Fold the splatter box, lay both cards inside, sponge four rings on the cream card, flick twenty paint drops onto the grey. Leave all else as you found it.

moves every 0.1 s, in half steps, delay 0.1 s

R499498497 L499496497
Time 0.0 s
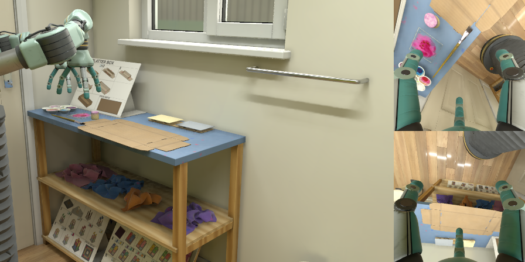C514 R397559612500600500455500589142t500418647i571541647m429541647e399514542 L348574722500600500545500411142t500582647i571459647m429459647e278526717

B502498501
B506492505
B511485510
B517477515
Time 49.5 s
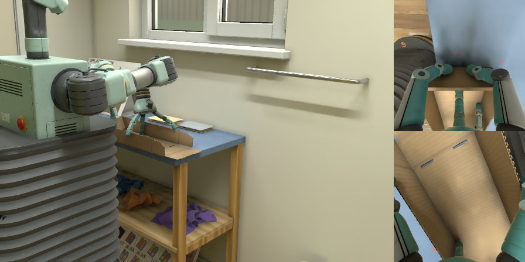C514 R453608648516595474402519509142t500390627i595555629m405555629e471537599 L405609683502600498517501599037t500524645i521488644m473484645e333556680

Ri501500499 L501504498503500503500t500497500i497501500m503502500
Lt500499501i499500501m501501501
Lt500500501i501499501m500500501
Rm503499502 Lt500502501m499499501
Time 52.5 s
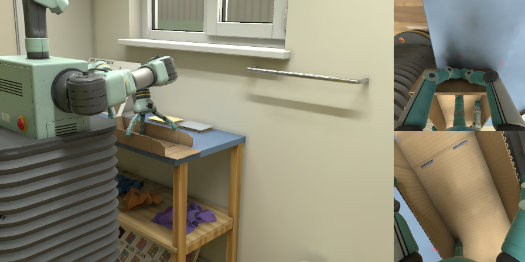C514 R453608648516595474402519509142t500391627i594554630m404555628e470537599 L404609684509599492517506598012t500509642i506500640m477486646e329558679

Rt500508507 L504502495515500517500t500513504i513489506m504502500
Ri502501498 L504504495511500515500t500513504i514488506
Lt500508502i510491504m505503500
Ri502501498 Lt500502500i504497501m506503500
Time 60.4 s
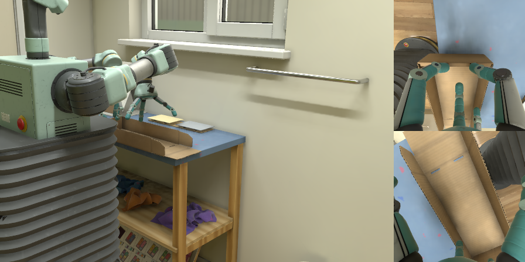C514 R453593647512595472402515509142t500391627i596555628m406554630e470527598 L409597682499600501516499599046t500530646i526485646m473484647e340548681

Lt500506502
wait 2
Rm498501499 Li505499502
Rt500504504i496498504m502499502 Lt500506501
Rt500513511i488494510m511494509 Li505498502
Rt500522516i480489515m520488515 Lt500507501
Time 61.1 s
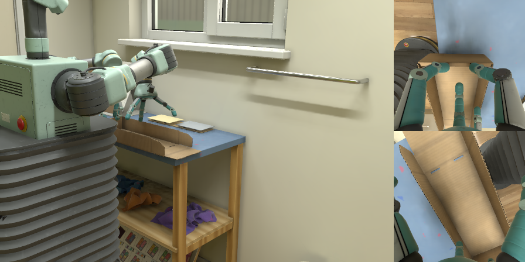C514 R452593647512595472402515509142t500392628i595555629m405555629e470527598 L409597682499600501516499599046t500531647i526485646m473484647e340548681

Rt500523515i479488514m521488514
Rt500516510i485491510m515491510 Li506498503
Lt500506502
Rt500502501m503498502
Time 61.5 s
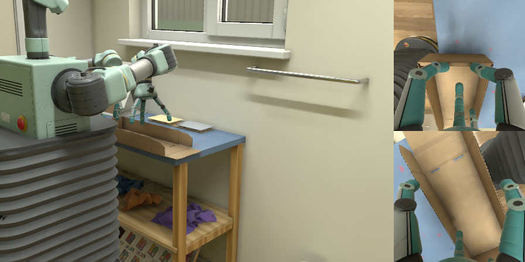C514 R453593647512595472402515509142t500416645i574543644m426543645e470527598 L409597682499600501516500599048t500532646i527485646m473484647e341548681

Li505497503
R501498498t500505500i495497500m505497500 L498514499t500511501i511494502m495497500
R503498493504498501500t500512500i489494500m510494500 L497494501t500516501i515491502m492495500
R506498485507496505500m510494500 L497474501498502499500t500517501i517490502
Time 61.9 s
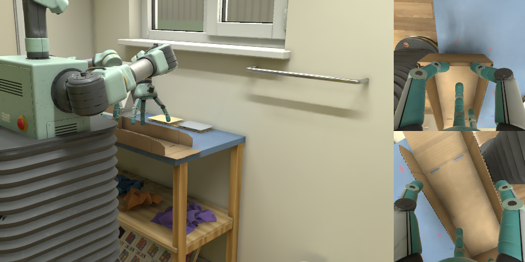C514 R452593647512595472402515509142t500419646i570540647m430540647e470527598 L409597682499600501516499599049t500533647i527485646m472484647e341548681

R508498473510492508500t500509500i491495500m509494500 L506460491498504499500t500513500i517490502
R509496461513490510500t500506500i491495500m510494500 L521456474501510498500t500499499i506496500m498499500
R513496451517486511500t500505500i491495500m510495500 L545474451501520498500t500493499i496502499
R515496446518486514500t500505500i491495500m510495500 L568496432501530498500i492504498
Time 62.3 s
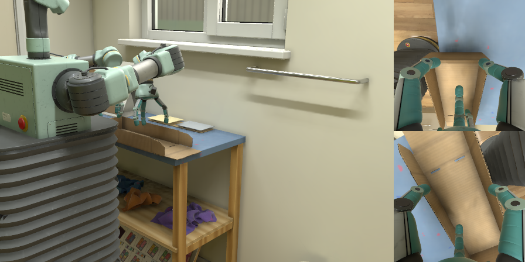C514 R454593644509597477401511506118t500433647i558533647m443533647e477527594 L410593681499600500518500598078t500549647i544475648m465479647e341545681

R517496446520484514500t500507500i491495500m510495500 L585512421500536500500t500495500
R514498448519484516500t500508500i490494500m510494500 L591516415500540500500
R514498448520484514500t500508500i490494500m509494500 L589518417500538500500
R515498446520484514500t500508500i496498500m504497500 L581520420500534500500
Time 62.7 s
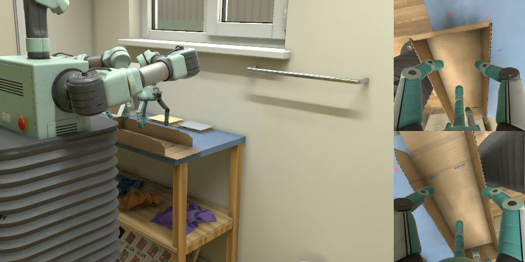C514 R456593636503599489400503498095t500440647i547527647m455526647e491529583 L423594670500600500536500593067t500542647i537479646m465479647e355545681

R515496446520484514500t500508500i496498500m504498500 L569528428500528500500
R515498446519486516500t500508500i497498500m502499500 L559534437500524500500
R514498448518486515500t500497500i498499500 L551540442500520500500
R514498448520484514500t500506499i487493498m512493498 L549542446498518499500
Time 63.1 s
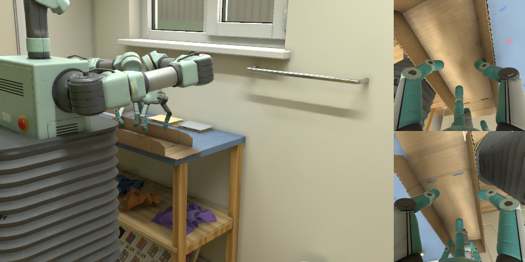C514 R458593628496600500401496489079t500450647i541524647m460523647e502532571 L435598658499600500552500585067t500541647i536479646m465479647e369548678

R514498448520484514500t500504500i499499500m501500500 L548542448499516497500
R514498448520484514500t500510499i491495498m509495498 L548540450501516498500
R514498448518484514500t500502500i505503500m495503500 L533536449501512498500
R514500448518484514500 L513528449500510500500e530530484
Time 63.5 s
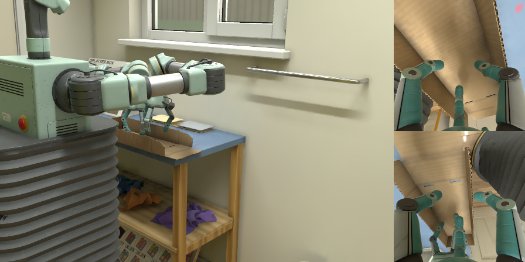C514 R461593620487598511403489479067t500455647i535520646m466520646e510537557 L444605649500600500561500579067t500541647i536479646m465479647e379552675

R513498451518486514500 L488520454e510532491
R510498457516488513500e523536425 L473512459e497528497
R508498469513490510500 L466506465500504500500e491518501
R505500476508492507500 L470500473500504500500e490510503
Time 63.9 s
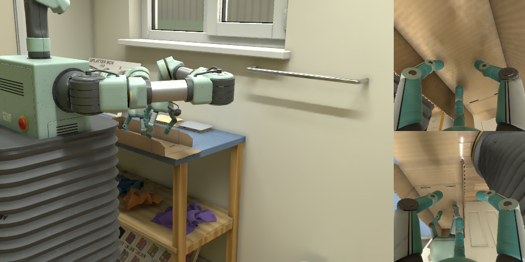C514 R463593612478595520406484469073t500456646i538522646m462522646e516542543 L444610642499600500564500577067t500541647i536479646m465479647e382557673

L481498484e495502502
L490498494500500500500
L496496509500492500500
L499494523500484500500
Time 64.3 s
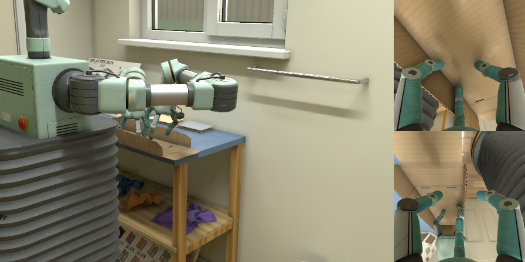C514 R464593610474594522408483466073t500456646i538522646m462522646e517545538 L441610638499600500565500576067t500541647i536479646m465479647e381558673

L502490537500472500500
L503490546500466500500
L502490550501462498500
L495492550501458498500
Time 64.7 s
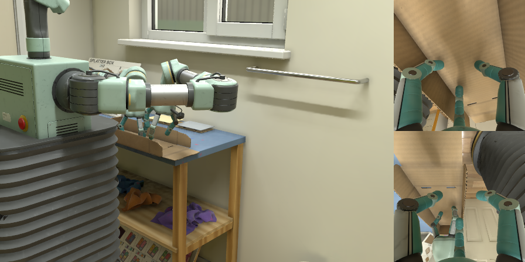C514 R464593610474594522408482466073t500456646i538522646m462522646e517545538 L441609643499600500555500583067t500541647i536479646m465479647e379557674

L485494544500456500500
L475496535500454500500
L469498531500454500500
L467498530500452500500
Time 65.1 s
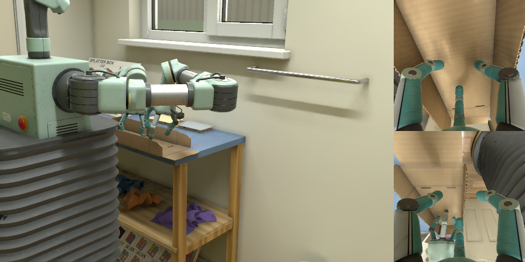C514 R464593610474594522408482466073t500456646i538522646m462522646e517545538 L440608651500600500533500594067t500541647i536479646m465479647e375558675

L469498531500452500500
L469498531500452500500
L469498529502452501500
L469498529502452501500
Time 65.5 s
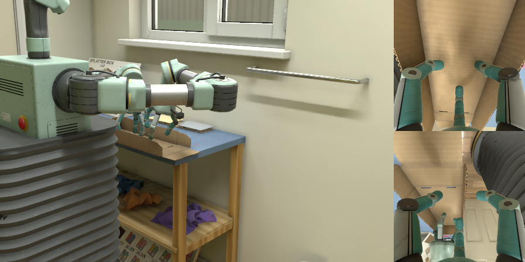C514 R464593610474594522408482466073t500456646i538522646m462522646e517545538 L435609656500600500506500600067t500541647i536479646m465479647e368560677

L469496529500454500500
L471496530500456500500
L475500525500464500500
L480510518500474500500
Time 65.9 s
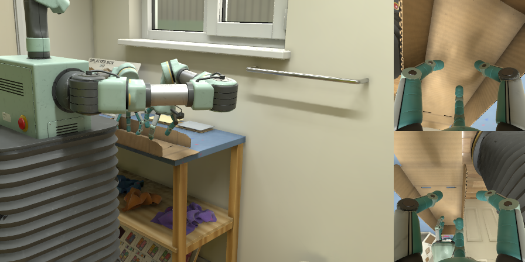C514 R464593610474594522408482466073t500456646i538522646m462522646e517545538 L430608661500600500479500598067t500541647i536479646m465479647e363561678

L491526507500486500500
L497536501
L499530497
hold
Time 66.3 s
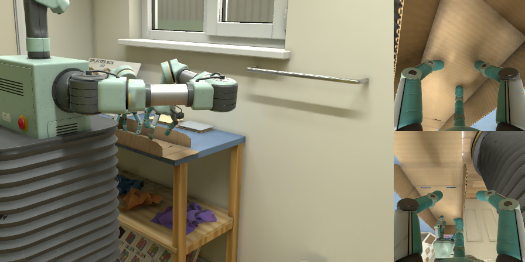C514 R464593610474594522408482466073t500456646i538522646m462522646e517545538 L428612664500600500468500595066t500541647i536479646m465480646e360564678

R500498500 Li499500501
Li498500501
Lt500499500m499499501
hold
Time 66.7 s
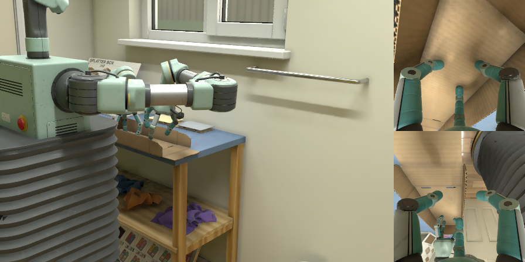C514 R464593609474594522408482466073t500456646i538522646m462522646e517545538 L428612663500600500468500595067t500542646i537480646m465480646e360564678

hold
Li498499502
R497496501 Li497499502
Lt500498500
Lm498499502
Lm498498502
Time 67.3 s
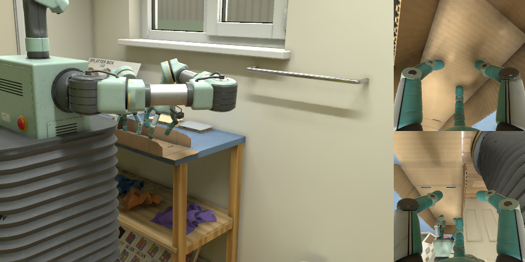C514 R464593610474594522408482466073t500456646i538522646m462522646e517545538 L428612663500600499468500595066t500541646i536480646m465480646e360564678

Li497499502
hold
L498520499
R502512501
R504534501 Li497498501
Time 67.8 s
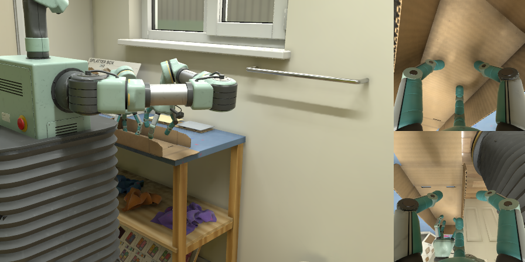C514 R464593610474594522408482466073t500456646i538522646m462522646e517545538 L428611663500600499468501595065t500540646i536480647m465480647e360564678

R507558503 Lt500500501
R513572505 Lm498497501
R528560517 Lt500501501m497497501
R548532536
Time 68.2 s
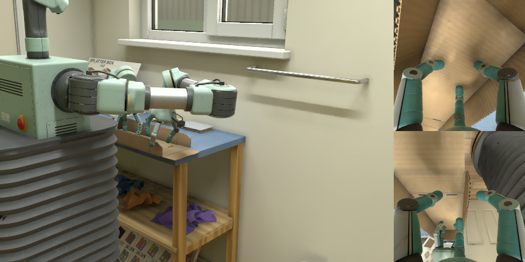C514 R465602610474594522408482466073t500456646i538522646m462522646e517550538 L428611664500600499468501595065t500540647i536480647m465480647e360564678

R553506562 Li496498501
R543494583
R513492598 Lt500502500
R481494602i499498500
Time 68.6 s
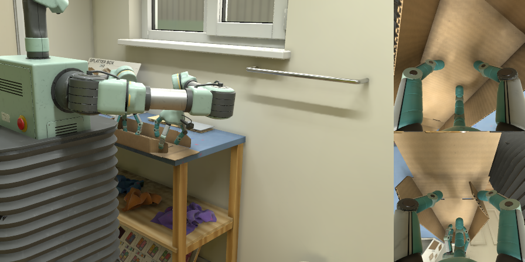C514 R473604620473594522408482466074t500455646i540524646m462522646e516551541 L428611663500600499468500595065t500540647i536480647m465480647e360564678

R446496588 Lm497497501
R415498563503500499500i498498500
R406500532 Lt500503500i496498500
R413500502
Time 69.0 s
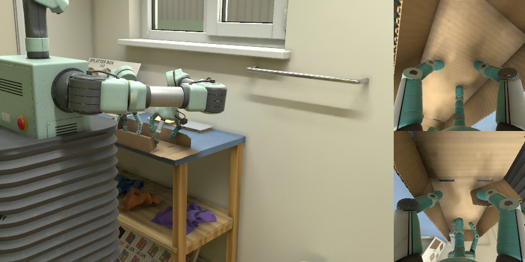C514 R464604634474594522408482465074t500455646i540522646m462522646e511551557 L428611664500600499468501595065t500540647i536480647m465480646e360564678

R440500489
Ri498500500
R502500490i499501501 Lm496496502
R532500485i499504501 Lt500503501i495498501
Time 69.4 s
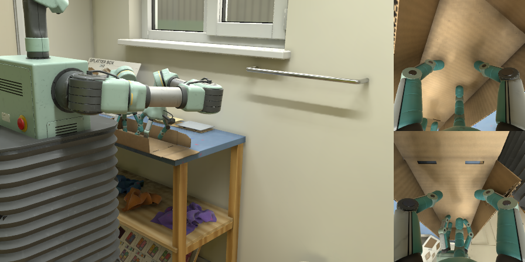C514 R455604633474594523408483465071t500455646i538518646m462522646e508552561 L428612663500600499468501595066t500540646i536480646m465480646e360564678

R569500473i500505501
R603498463i501503500 Lt500504501i495498501
R621498449i502503500
R623498434i502500499
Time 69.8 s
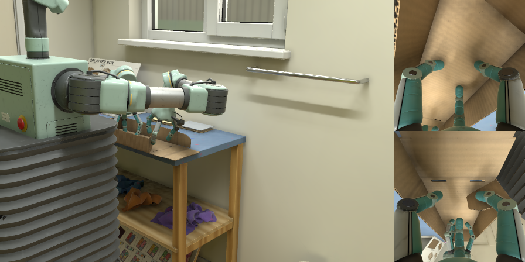C514 R466604629474594523408483465073t500455646i537523647m462522646e512552555 L428611664500600499468501595066t500541647i536479646m465480647e360564678

R614498435
R602498448
R588498485
R574498531
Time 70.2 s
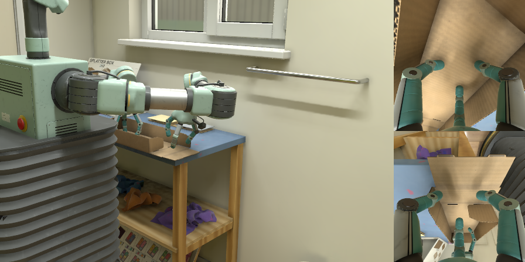C514 R485604619474594523408483465073t500455646i539523646m462522646e517551539 L428611663500600499468501595066t500541647i536480647m465480647e360564678

R536500566
R490502580
R455502555 Lm496495501
R438500515
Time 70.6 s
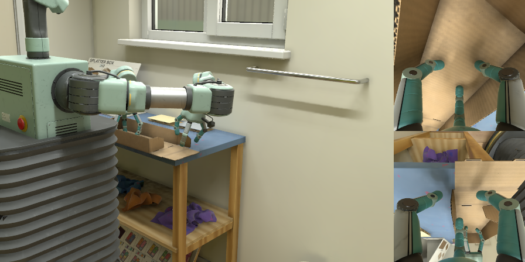C514 R490604629473594523408482465073t500455646i539523646m462522646e515550544 L428611663500600499468501595066t500541647i536480647m465480647e360564678

R429498472
R420496447 Lt500503500
R404494456500500500500
R390494485e491500529
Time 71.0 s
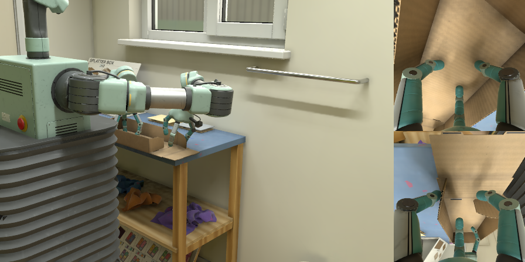C514 R478604625474594523408483465074t500454647i539523646m462522646e515551546 L428612664500600499468501595067t500542647i536480647m465480646e360564678

R394496529 Li494497501
R413498569 Lt500500501i495500500m499498501
R445500590t500502500 Lt500495499i493503499m506503499
R476500589 Lt500492499i489506498m510506498
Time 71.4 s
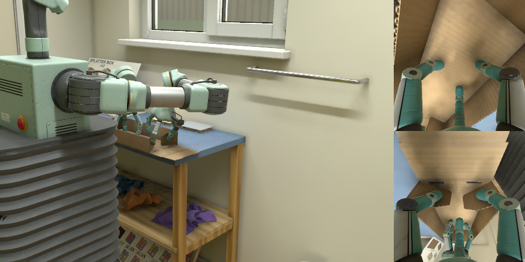C514 R462604630474594522408483465074t500454647i540522646m462522646e512551554 L428612664500600499468501595067t500543647i536479647m465480646e360564678

R497500568 Lt500491499m511506498
Ri499501501 Lt500493499
R504496500 L498518495500500500500t500495500i496502500m502501500
R505488465 L498516495t500497500i501500501m497498501
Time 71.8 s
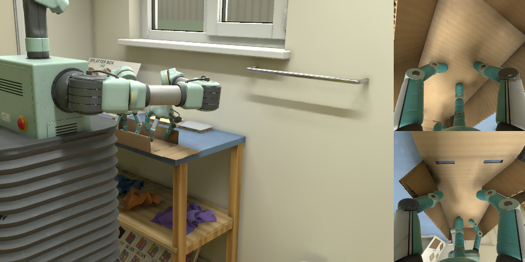C514 R461604640474594522408483466073t500457647i539523647m462522646e507551564 L428612664500600501468499595052t500539646i528483645m474485644e360564678

R520476439 Lt500499500i503499501m495497501
R541462424t500499500 Li504498502m494497502
R567462412t500498500i500500499 Lt500500501i505498502m494497502
R584474406t500499500 Lm493496502
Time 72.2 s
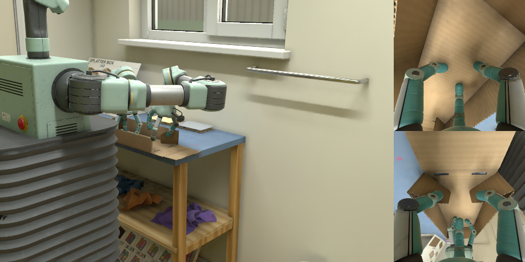C514 R465600631474594523408483465073t500456647i539523647m462522646e511549557 L428612664500600501467499595053t500539645i528483644m473484644e360564678

R593488401 Lt500501501
R594494402500498500500 Li506497502
R580498411503494499500
R559502426506488496500
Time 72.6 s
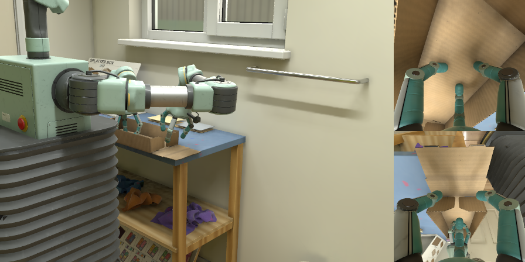C514 R480598615474594523408483465073t500455647i538523646m462522646e517547538 L428612664500600501467499594054t500539646i528483645m472484645e360564678

R533508444513480490500 Lm494496502
R512514458518472486500
R501518466523466485500
R495520470524462484500
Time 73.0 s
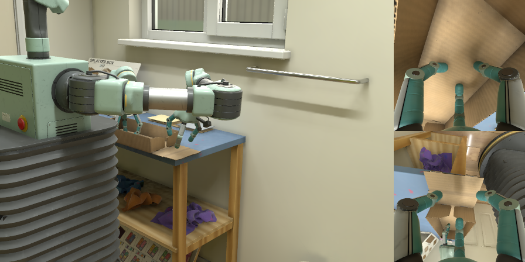C514 R486600606476593528412491453073t500455647i538523646m462522646e519548524 L428612664500600501467499594054t500539646i528483645m472484645e360564678

R494518472524460484500
R494518472524460482500 Lt500501501
R495516474523466485500
R495514479520472488500
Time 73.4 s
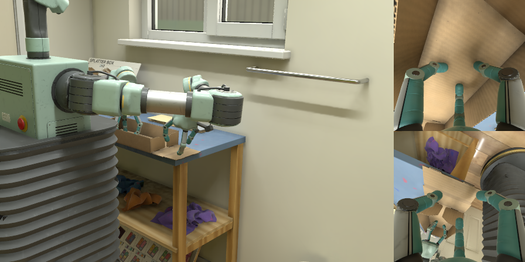C514 R485603601478591535425507434073t500455647i538523646m462522646e519550515 L428612664500600501467499594054t500539646i529483645m472484645e360564678

R497508486514482492500
hold
hold
R498498499500498500500
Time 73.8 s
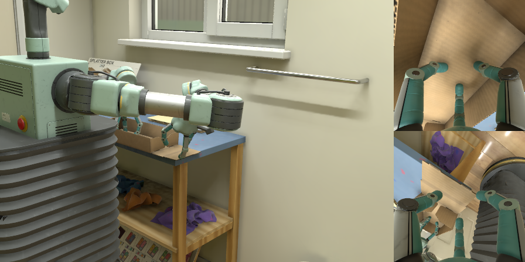C514 R485604599478589540432516428073t500455647i538523646m462522646e519552509 L428612664500600501467499594054t500539646i529484645m471483645e360564678

hold
hold
R497498501
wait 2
R497508501
R497522503
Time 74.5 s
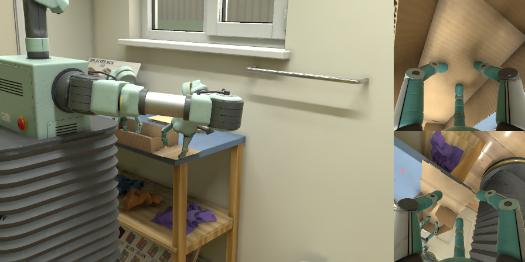C514 R485604599477589540433515428073t500455647i538523646m462522646e518552509 L428612664500600501467499594054t500539646i529483645m471483645e360564678

R496536505
R496540505
R490534509
R479520515
